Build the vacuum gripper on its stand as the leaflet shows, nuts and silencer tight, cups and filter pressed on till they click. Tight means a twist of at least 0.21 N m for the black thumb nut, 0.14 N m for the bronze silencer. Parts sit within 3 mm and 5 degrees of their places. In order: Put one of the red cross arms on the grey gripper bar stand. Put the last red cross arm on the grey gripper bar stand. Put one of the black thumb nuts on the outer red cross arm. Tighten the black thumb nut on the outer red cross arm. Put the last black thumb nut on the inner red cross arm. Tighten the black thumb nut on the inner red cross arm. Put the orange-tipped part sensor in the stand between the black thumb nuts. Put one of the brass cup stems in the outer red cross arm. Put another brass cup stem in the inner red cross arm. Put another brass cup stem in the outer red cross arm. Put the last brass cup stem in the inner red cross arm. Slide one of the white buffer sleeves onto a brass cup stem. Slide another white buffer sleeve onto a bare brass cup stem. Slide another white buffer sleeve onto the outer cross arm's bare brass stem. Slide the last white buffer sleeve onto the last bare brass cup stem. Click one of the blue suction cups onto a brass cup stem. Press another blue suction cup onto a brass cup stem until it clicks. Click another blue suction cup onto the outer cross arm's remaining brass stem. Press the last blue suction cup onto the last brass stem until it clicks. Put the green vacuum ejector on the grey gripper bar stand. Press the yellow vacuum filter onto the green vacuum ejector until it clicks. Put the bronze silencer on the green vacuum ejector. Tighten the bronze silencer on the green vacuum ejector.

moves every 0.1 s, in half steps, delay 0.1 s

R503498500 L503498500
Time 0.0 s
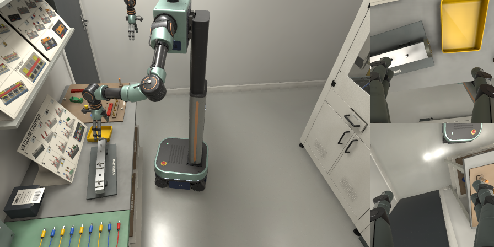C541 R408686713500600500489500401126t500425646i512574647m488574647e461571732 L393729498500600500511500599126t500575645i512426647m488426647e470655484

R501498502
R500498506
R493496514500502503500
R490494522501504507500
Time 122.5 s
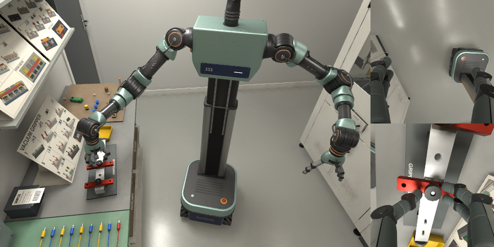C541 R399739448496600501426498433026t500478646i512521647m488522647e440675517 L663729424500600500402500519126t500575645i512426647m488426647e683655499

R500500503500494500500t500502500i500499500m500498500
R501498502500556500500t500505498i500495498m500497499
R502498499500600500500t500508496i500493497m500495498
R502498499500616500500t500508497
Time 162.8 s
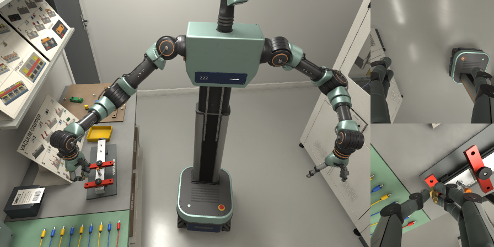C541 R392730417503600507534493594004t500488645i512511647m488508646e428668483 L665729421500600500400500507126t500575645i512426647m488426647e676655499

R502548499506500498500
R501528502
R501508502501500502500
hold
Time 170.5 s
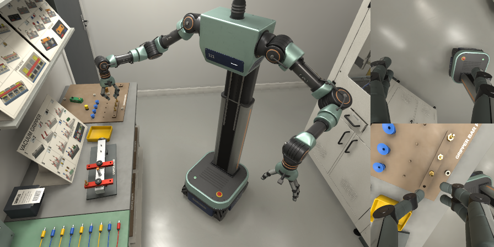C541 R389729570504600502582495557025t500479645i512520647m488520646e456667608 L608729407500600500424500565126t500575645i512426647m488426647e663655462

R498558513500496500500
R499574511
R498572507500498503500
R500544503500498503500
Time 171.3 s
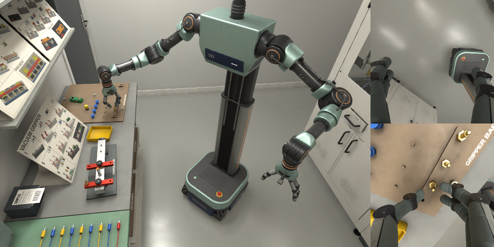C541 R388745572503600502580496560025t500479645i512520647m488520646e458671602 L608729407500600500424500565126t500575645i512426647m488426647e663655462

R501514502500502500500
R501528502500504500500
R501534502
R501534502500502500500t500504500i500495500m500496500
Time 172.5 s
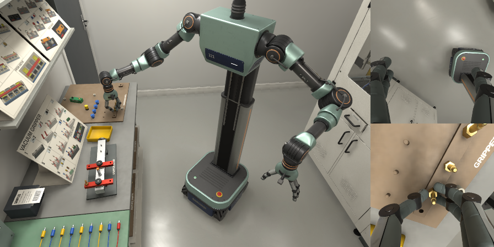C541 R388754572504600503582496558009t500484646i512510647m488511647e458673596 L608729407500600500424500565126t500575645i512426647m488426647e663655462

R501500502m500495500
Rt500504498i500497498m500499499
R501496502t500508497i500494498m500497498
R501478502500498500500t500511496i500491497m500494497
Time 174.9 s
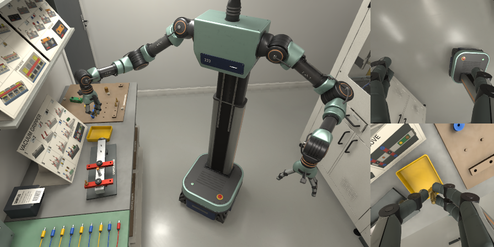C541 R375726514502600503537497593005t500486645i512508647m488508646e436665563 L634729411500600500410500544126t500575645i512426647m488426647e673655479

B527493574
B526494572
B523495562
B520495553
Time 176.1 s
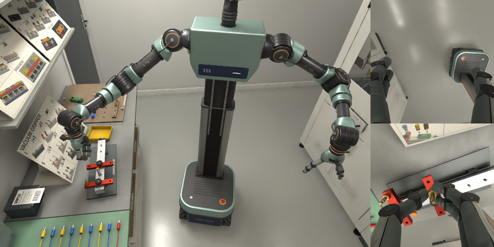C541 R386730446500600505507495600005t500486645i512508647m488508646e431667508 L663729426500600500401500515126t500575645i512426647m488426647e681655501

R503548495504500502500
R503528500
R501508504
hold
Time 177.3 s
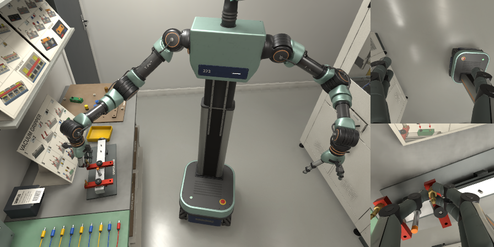C541 R386737445499600507507493599005t500486645i512508647m488508646e433668504 L663729425500600500401500515126t500575645i512426647m488426647e681655501

R503500503
R503502503
R503504503
R500504503
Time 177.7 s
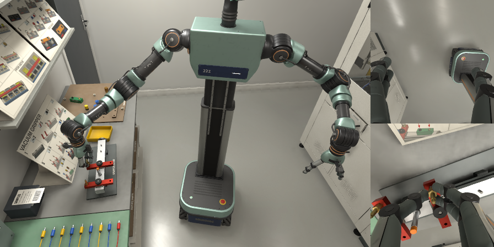C541 R386737445499600507508493599005t500486645i512508647m488508646e434669505 L663729425500600500401500515126t500575645i512426647m488426647e681655501

R500502503
R501504502
R501510502
R500498503
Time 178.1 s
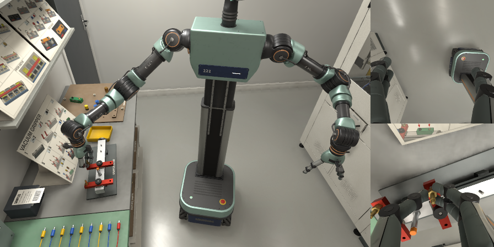C541 R386738445499600507507493599004t500486645i512508646m488507646e434668504 L663729425500600500401500515126t500575645i512426647m488426647e681655501

hold
hold
hold
hold
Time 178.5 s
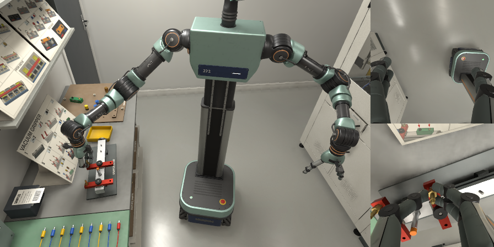C541 R386738445499600507507493599004t500486645i512508647m488507646e434668504 L663729425500600500401500515126t500575645i512426647m488426647e681655501

hold
R501498502
R501500502
hold
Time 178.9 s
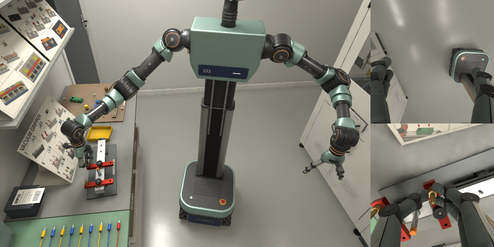C541 R386738445499600507507493599004t500486645i512508647m488507646e434669504 L663729425500600500401500515126t500575645i512426647m488426647e681655501

R501502502
R501504502
R500498503
hold
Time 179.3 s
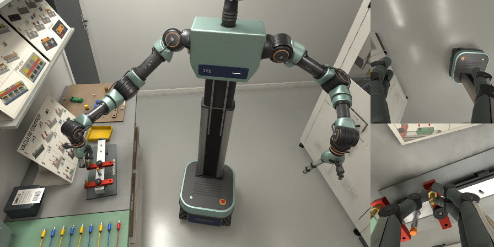C541 R386738445499600507507493599004t500486645i512508647m488507646e434669504 L663729425500600500401500515126t500575645i512426647m488426647e681655501

hold
hold
hold
hold
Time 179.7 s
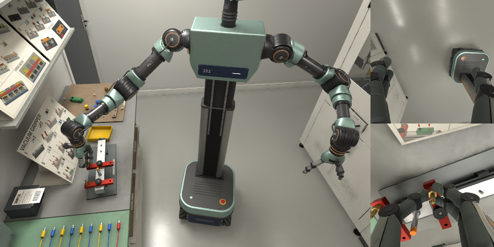C541 R386738445499600507507493599004t500486645i512508647m488507646e434669504 L663729425500600500401500515126t500575645i512426647m488426647e681655501

hold
R501496502
R501494502
R498496501494500500500
R498498501490500501500
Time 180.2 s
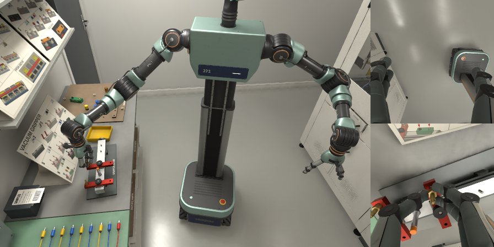C541 R386737445500600506508495600004t500486645i512508647m488507646e433669505 L663729425500600500401500515126t500575645i512426647m488426647e681655501

R500500503491500502500
R503502503
R501504502
R500504500
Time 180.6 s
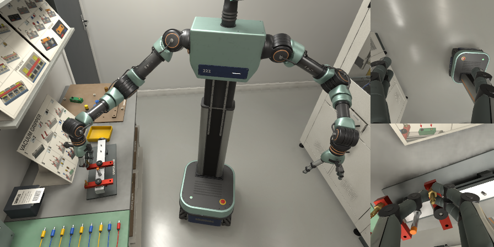C541 R386738445499600502508498600004t500486645i512508647m488507646e433669508 L663729425500600500401500515126t500575645i512426647m488426647e681655501

R500506500
R501506502
R501508502
R501510502
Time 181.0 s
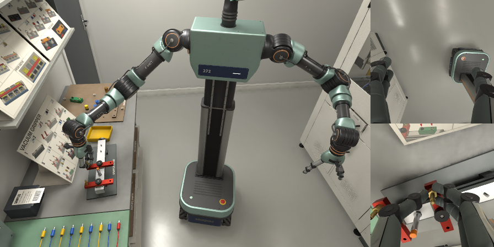C541 R386740445499600502508498600004t500486645i512508647m488507646e433669507 L663729425500600500401500515126t500575645i512426647m488426647e681655501

R501506502
R501498502
hold
hold
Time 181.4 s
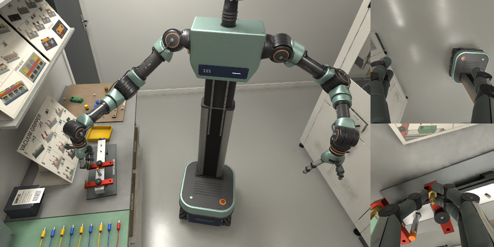C541 R386740444499600502508498600004t500486645i512508647m488507646e434670507 L663729425500600500401500515126t500575645i512426647m488426647e680655501

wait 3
Rt500508497
Rt500504499i500496499m500498499
Rt500499500i500501500m500501500
Rt500498500i500502500m500502500
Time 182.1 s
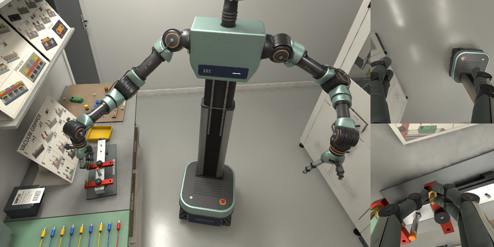C541 R386740444499600502508498600005t500486645i512508647m488508646e434670507 L663729425500600500401500515126t500575645i512426647m488426647e681655501

Rt500497500i500503500m500503500
Rt500496500i500504500m500504500
Rt500493500i500510500m500510500
Rt500496500i500511500m500511500
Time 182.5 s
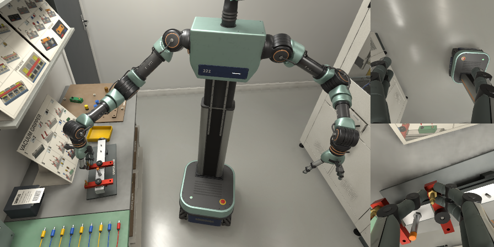C541 R386740444499600502508498600012t500482645i512511647m488511646e434670507 L663729425500600500401500515126t500575645i512426647m488426647e681655501

Rt500499500i500511499m500508500
Rt500501500i500504500m500503500
Ri500500501
R500484503i500498500
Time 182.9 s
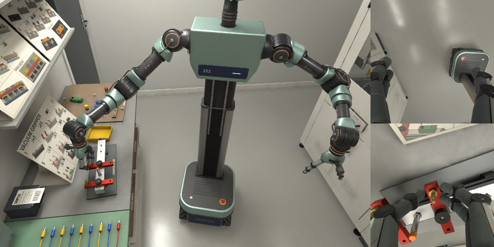C541 R387741444499600502508498600024t500480645i512521647m488520646e434670507 L663729425500600500401500515126t500575645i512426647m488426647e681655501

R500460503t500499500i500499500m500501500
R500444513500512497500
R503442531502532496500
R504456544503542497500
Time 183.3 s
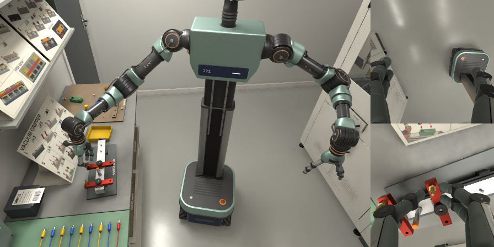C541 R387732446500600502514498599024t500479645i512520647m488520646e429667513 L663729425500600500401500515126t500575645i512426647m488426647e681655501

R503480553503544497500
R504494541502532496500
R503498521500514497500
hold
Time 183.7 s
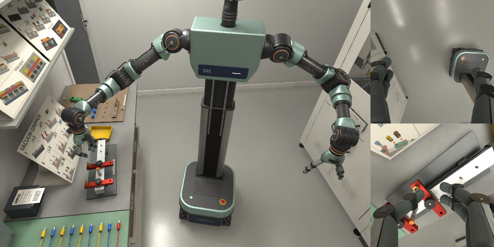C541 R387728455502600504540496592024t500479645i512520647m488521646e426664522 L663729425500600500401500515126t500575645i512426647m488426647e681655501

hold
hold
B498500496
B494501486
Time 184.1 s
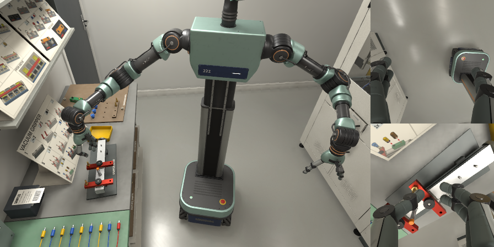C541 R387728455502600504540496592024t500479645i512520647m488521646e426664522 L663729425500600500401500515126t500575645i512426647m488426647e680655501

B488502472
B481504458
B476505446
B472506436
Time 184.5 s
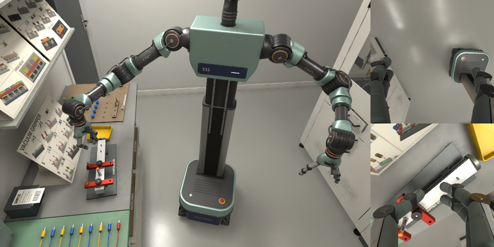C541 R382729477503600504548495587024t500479645i512520647m488521646e427664545 L653729420500600500403500525126t500575645i512426647m488426647e678654493

B470507431
B467507426
B468507426
B469507428
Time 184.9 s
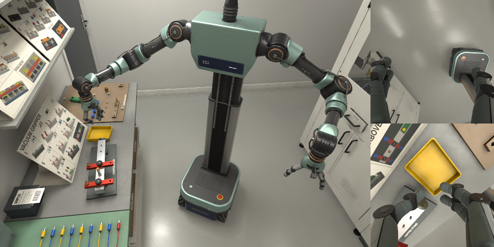C541 R379728534504600503568496574024t500479645i512520647m488521646e437664584 L629729415500600500412500547126t500575645i512426647m488426647e671655480

B472507433
B474506440
B479505451
B484503462
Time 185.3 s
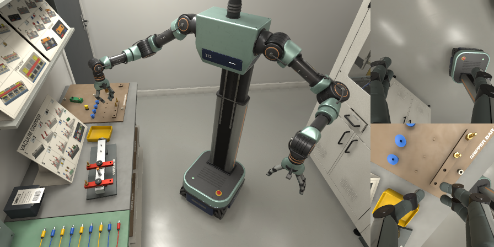C541 R385728571504600502579496562024t500479645i512520647m488521646e452664614 L613729413500600500421500561126t500575645i512426647m488426647e663655471

B490502477
hold
hold
hold
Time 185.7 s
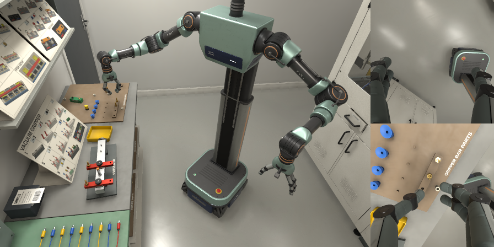C541 R388728585504600501582496557024t500479645i512520647m488521646e456664621 L607729414500600500424500565126t500575645i512426647m488426647e661655469

hold
hold
hold
R503528503
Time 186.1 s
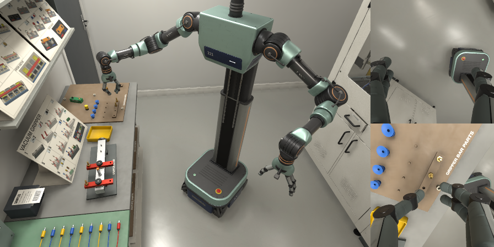C541 R388728584504600502582496557024t500479645i512520647m488521646e456664621 L606729413500600500424500565126t500575645i512426647m488426647e662655469

R500562503
R498578501
R498570501501500502500
R501542502
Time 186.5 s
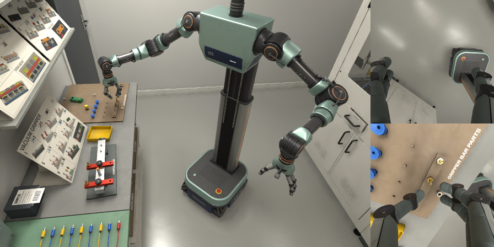C541 R388741584504600502582495557025t500479645i512520647m488521646e457669614 L607729413500600500424500565126t500575645i512426647m488426647e662655469

R503512503
hold
hold
hold
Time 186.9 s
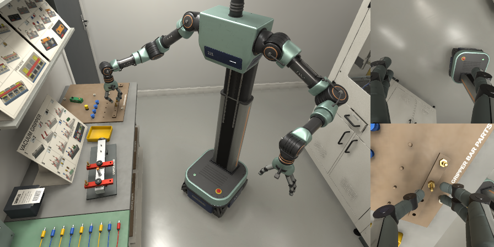C541 R388745584504600502582496557025t500479645i512520647m488521646e458670613 L607729413500600500424500565126t500575645i512426647m488426647e662655469

hold
R500498500
R500498500
R500498500
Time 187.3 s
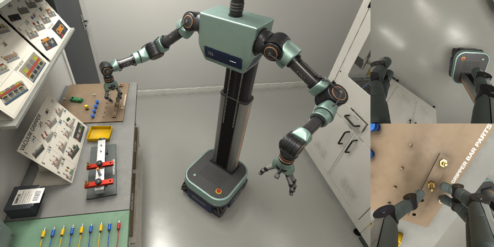C541 R388745584504600502582496557025t500479645i512520647m488521646e458670613 L607729413500600500424500565126t500575645i512426647m488426647e662655469

hold
hold
R501514502500496500500
R501530502500494500500
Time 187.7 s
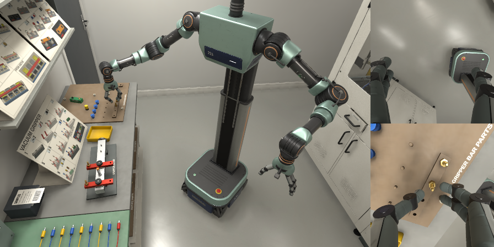C541 R387746584504600502581496558025t500479645i512520647m488521646e458670612 L607729413500600500424500565126t500575645i512426647m488426647e662655469

R501538502500494500500
R501536502t500504500i500496500m500497500
R501524502t500505500i500495500m500496500
R501514502i500495500m500496500
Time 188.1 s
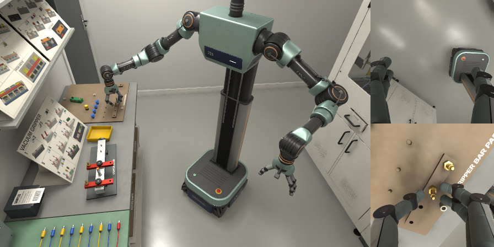C541 R387753584504600502580495560022t500480645i512519647m488520646e458672607 L607729413500600500424500565126t500575645i512426647m488426647e662655469

R501504502500500503500t500505500i500495500m500496500
Rt500505500i500495500m500496500
Ri500495500m500496500
Rt500499500i500495500m500496500
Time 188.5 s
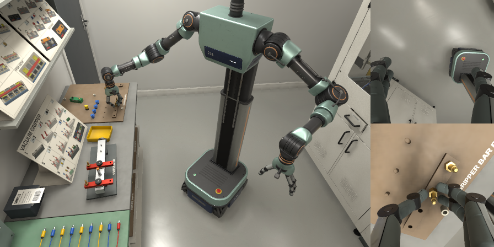C541 R387754584503600502580497560012t500485646i512512647m488515646e458672607 L607729413500600500424500565126t500575645i512426647m488426647e662655469

Ri500495500m500496500
Ri500495500m500496500
Ri500495500m500496501
Ri500500499m500496500
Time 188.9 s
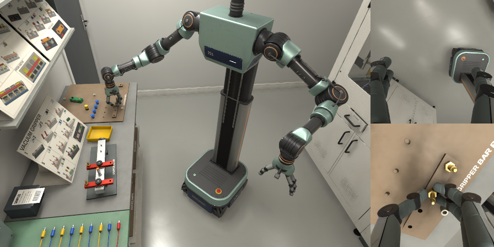C541 R388754584503600502580496560009t500483646i512508647m488510647e458672607 L607729413500600500424500565126t500575645i512426647m488426647e662655469

Rm500495500
Rt500502499i500498499m500499499
Rt500506498i500494499m500497499
Rt500510497i500492498m500495498
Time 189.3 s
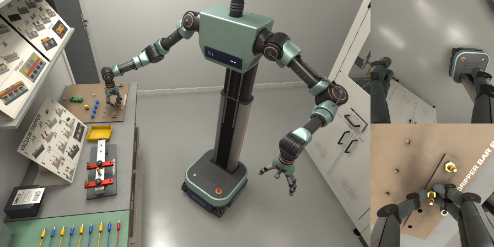C541 R388754584503600502580496560008t500483646i512508646m488509647e458672607 L607729413500600500424500565126t500575645i512426647m488426647e662655469

Rt500508497i500493498
Rm500495498
hold
hold
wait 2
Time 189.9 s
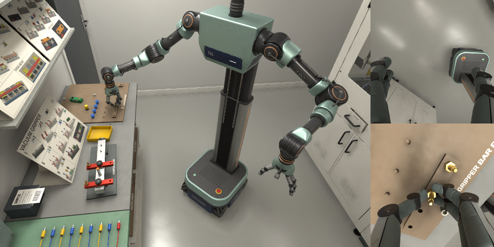C541 R387754584503600502580496560006t500484646i512507647m488508646e458672607 L607729413500600500424500565126t500575645i512426647m488426647e662655469

Rt500508497
Rm500495498
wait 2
R503478500t500509497
R504452502500498500500i500493497
R501424502500496500500m500494497
R500408503499494498500t500509496
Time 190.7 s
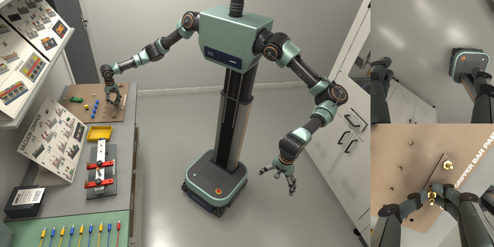C541 R388745584503600503579496561005t500485645i512507647m488508646e458670613 L606729413500600500424500565126t500575645i512426647m488426647e662655469

R497400503499494498500i500492497m500493497
R493408501500494497500
R477432498500494500500
R468464496500496500500t500507497i500494497m500494498
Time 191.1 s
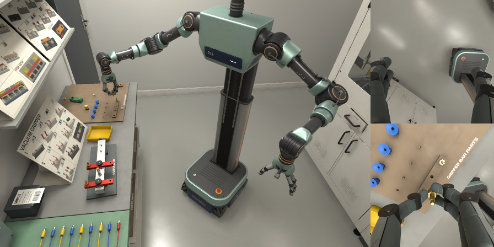C541 R384726584503600503576496565004t500485645i512506647m488508646e455664618 L607729413500600500424500565126t500575645i512426647m488426647e662655469

R476488497
Rt500508497
hold
hold
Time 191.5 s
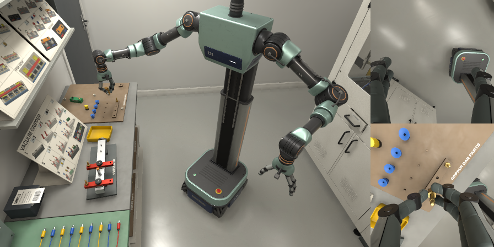C541 R382726583503600503576496565005t500485645i512506646m488508647e453663614 L606729413500600500424500565126t500575645i512426647m488426647e662655469

hold
hold
B501501503
B505503512
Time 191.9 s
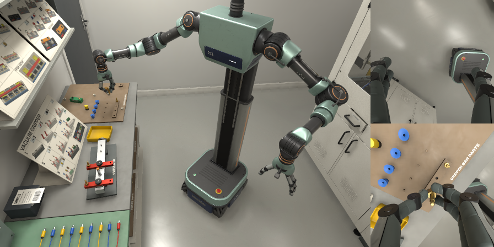C541 R382726583503600503576496565005t500485645i512506646m488508647e453663613 L607729413500600500424500565126t500575645i512426647m488426647e662655469

B510507524
R503496497 B515510537
B519514550
B523517559
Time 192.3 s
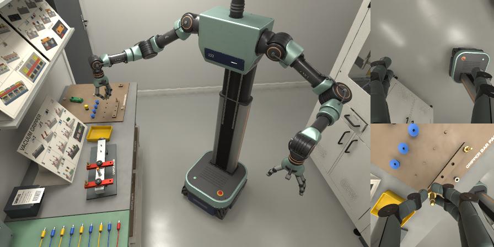C541 R380726550503600503567496574005t500485645i512506646m488508647e448663594 L625729411500600500416500555126t500575645i512426647m488426647e671655472

B526519566
B528520572
B528521576
B528522578
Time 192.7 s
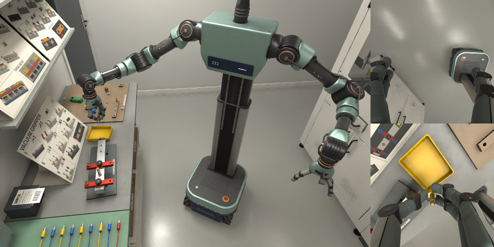C541 R388726494502600504549496587005t500485645i512506646m488508647e445663553 L657729410500600500406500535126t500575645i512426647m488426647e688655480

B528522577
B527520571
B525519565
B522517558
